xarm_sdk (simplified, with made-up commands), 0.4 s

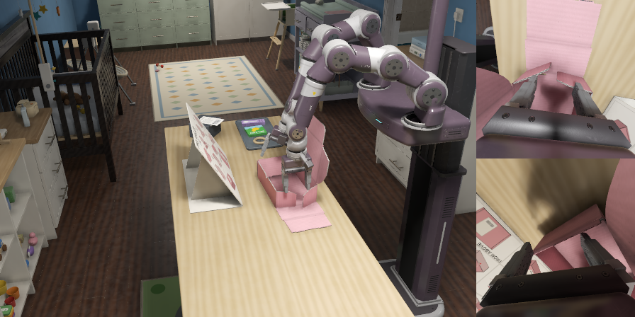R 480 -116 81, 34 -3 -94, -86 40 -32, 94. L 460 119 82, -2 0 -100, 100 1 -2, 70. Base. Camera 874 1511 961, -13 -88 -47, -98 17 -4
right.set_servo_cartesian([479.8, -116.1, 81.3, -161.2, 6.2, -113.1])
right.set_gripper_position(847)
left.set_servo_cartesian([459.7, 119.0, 81.6, -179.0, -0.1, 90.4])
left.set_gripper_position(629)
base.move(0.0, 0.0, 0.0)

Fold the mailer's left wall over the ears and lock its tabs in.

right.set_servo_cartesian([481.5, -120.5, 79.4, -162.1, 6.9, -116.5])
right.set_gripper_position(846)
left.set_servo_cartesian([459.2, 118.8, 72.7, -178.3, 0.1, 90.2])
left.set_gripper_position(632)
base.move(0.0, 0.3, 0.0)
